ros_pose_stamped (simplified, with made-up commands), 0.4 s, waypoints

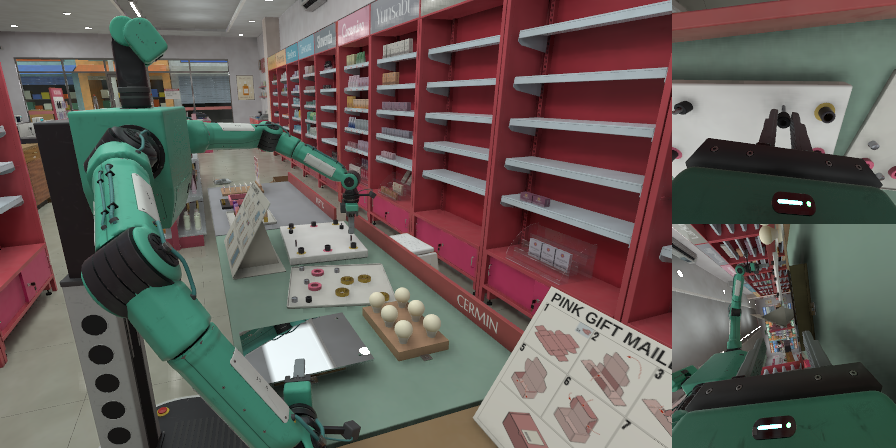R 414 -483 69, 12 99 -10, 2 -10 -99, 55. L 708 376 84, 0 0 -100, -12 -99 0, 19. Base. Camera 371 -1176 618, 16 94 -30, 98 -18 -2
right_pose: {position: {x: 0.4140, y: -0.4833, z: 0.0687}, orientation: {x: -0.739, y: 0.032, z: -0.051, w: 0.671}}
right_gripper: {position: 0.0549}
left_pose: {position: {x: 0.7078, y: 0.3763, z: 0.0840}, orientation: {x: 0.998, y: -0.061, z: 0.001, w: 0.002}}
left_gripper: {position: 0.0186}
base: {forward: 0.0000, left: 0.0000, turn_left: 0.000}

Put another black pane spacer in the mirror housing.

right_pose: {position: {x: 0.4142, y: -0.4834, z: 0.0685}, orientation: {x: -0.740, y: 0.032, z: -0.051, w: 0.670}}
left_pose: {position: {x: 0.7104, y: 0.3765, z: 0.0635}, orientation: {x: 0.998, y: -0.062, z: 0.002, w: 0.002}}
left_gripper: {position: 0.0128}
